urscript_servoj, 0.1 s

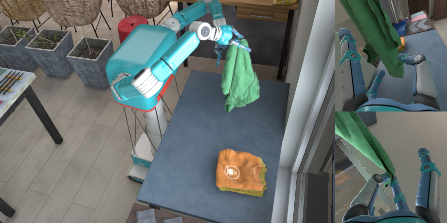R joints 126 54 -77 86 108 -50 29, 523 -9 550, 58 65 -50, 43 28 86, 0, tips 0 -6 125, 75 0 122, 0 4 127, -82 0 120. L joints 59 81 -45 133 -90 21 -60, 425 124 323, 43 -86 -27, -78 -51 37, 46, tips 0 30 123, 93 0 111, 0 -30 123, -96 0 108. Torso joints 412. Base. Camera 791 -1125 1369, -35 57 -74, 91 41 -12
servoj([2.1958, 0.9421, -1.3454, 1.4980, 1.8888, -0.8757, 0.5096]) # right
rq_move(255) # right
set_thumb([0.000, -0.006, 0.125]) # right
set_index([0.075, 0.000, 0.122]) # right
set_middle([0.000, 0.004, 0.127]) # right
set_ring([-0.082, 0.000, 0.120]) # right
servoj([1.0338, 1.4187, -0.7809, 2.3271, -1.5640, 0.3635, -1.0446]) # left
rq_move(162) # left
set_thumb([0.000, 0.030, 0.123]) # left
set_index([0.093, 0.000, 0.111]) # left
set_middle([0.000, -0.030, 0.123]) # left
set_ring([-0.096, 0.000, 0.108]) # left
set_torso([0.412])
set_base([0.000, 0.000, 0.0000])

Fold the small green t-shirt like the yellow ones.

servoj([2.1956, 0.9423, -1.3450, 1.4980, 1.8892, -0.8755, 0.5085]) # right
set_thumb([0.000, 0.028, 0.093]) # right
set_middle([0.000, -0.047, 0.074]) # right
set_ring([-0.085, 0.000, 0.117]) # right
servoj([1.0232, 1.3160, -0.7715, 2.2474, -1.3996, 0.3952, -1.3719]) # left
set_index([0.096, 0.000, 0.108]) # left
set_ring([-0.096, 0.000, 0.109]) # left
set_base([0.000, 0.000, 0.0001])
